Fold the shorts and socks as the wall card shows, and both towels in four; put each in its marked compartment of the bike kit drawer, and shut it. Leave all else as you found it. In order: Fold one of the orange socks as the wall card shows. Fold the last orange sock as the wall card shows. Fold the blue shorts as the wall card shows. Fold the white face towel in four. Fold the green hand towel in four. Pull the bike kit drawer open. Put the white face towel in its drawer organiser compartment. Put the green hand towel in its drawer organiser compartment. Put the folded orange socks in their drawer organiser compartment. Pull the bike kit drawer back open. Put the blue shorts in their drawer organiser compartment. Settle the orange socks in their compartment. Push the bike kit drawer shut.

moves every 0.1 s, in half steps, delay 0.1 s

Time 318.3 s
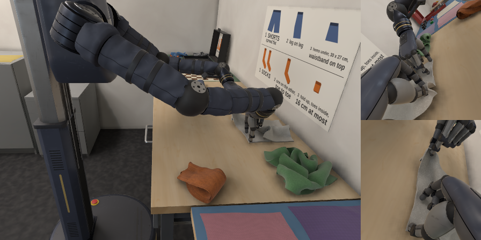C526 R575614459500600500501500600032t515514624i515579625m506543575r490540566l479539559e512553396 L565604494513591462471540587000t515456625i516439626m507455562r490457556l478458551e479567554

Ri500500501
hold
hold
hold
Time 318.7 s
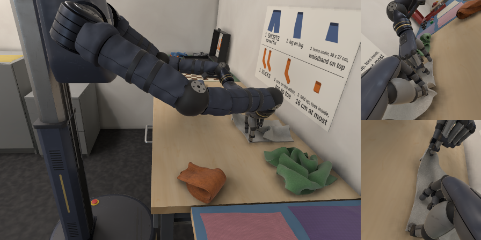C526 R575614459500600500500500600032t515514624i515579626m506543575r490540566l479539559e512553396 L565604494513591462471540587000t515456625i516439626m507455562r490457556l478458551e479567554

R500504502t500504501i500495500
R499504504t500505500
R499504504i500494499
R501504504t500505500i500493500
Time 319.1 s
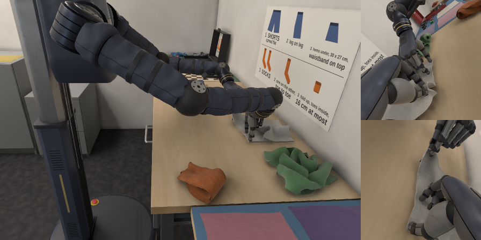C526 R575614460500600500500500600028t515517625i515576626m506543575r490540566l479539559e512553396 L565604494513591462471540587000t515456625i516439626m507455562r490457556l478458551e479567554

R501504504t500504500i500494500
R499504504t500504500i500495500e502496499
R499504504t500504500i500493500
R501504504t500504500i500493500
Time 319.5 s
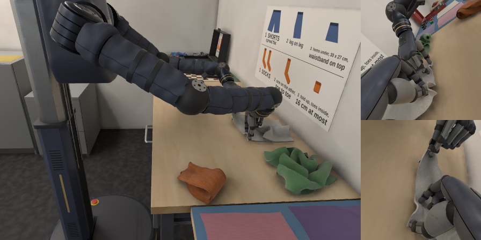C526 R575614461500600500501500600021t515521624i515571626m506543575r490540566l479539559e512553396 L565604494513591462471540587000t515456625i516439626m507455562r490457556l478458551e479567554

R501506506t500505500i500493500
R499506504t500505500i501492500
R499506504t500505500i501493500
R499506504t500505500i501492500
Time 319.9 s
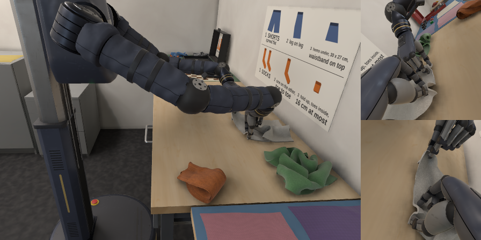C526 R575614463500600500501500600012t515526625i515563626m506543575r490540566l479539559e513552397 L565604494513591462471540587000t515456625i516439626m507455562r490457556l478458551e479567554

R500506502t500505500i501492499
R500506502t500505500i501492499
R499506504t500505500i501492499
R499506504t500506499
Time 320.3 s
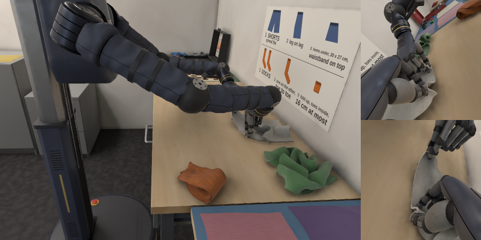C526 R575614464500600500501500600002t515532625i516555626m506543575r490540566l479539559e513552398 L565604494513591462471540587000t515456625i516439626m507455562r490457556l478458551e479567554

Rt500506500i501494499
Rt500507499i501494498
Rt500508498i501493498m500500499
R498506501500500500500t501519493i503481492m500500497r500500497l500500498
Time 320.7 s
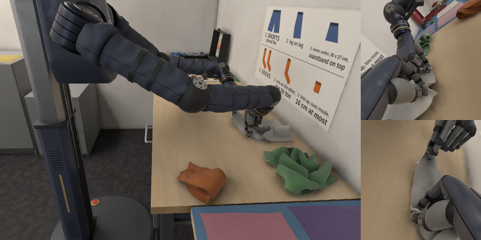C526 R575614464500600500501500600000t515533625i517552626m506543575r490540566l479539559e513552399 L565604494513591462471540587000t515456625i516439626m507455562r490457556l478458551e479567554

Rt503529487i506471485
Rt504532486i506469483m500500497r500500497l501500497
Rm500500497r500500497
Rm500500497r500500497l501501498
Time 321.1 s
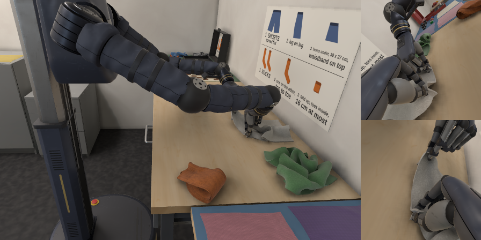C526 R575614465500600500501500600000t515534625i517550625m506543571r490540563l479539557e513552399 L565604494513591462471540587000t515456625i516439626m507455562r490457556l478458551e479567554

Rm500500497r500500497l501501498
Rm500500497r500500497l500500498
Rm500500497l500500498
Rm500500497r500501497l500500498
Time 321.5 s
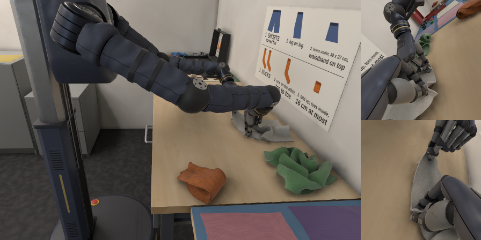C526 R575614465500600500500500600000t515535625i517550625m506543567r490540560l479540554e513552399 L565604494513591462471540587000t515456625i516439626m507455562r490457556l478458551e479567554

Rm500500497l500501498
R500506498m500501498l500501498
R499504498m500501498r500501499
R493492496504502501500l500501499 L500494502
R485474494508502500500m500501499r499501499 L495488503502502500500
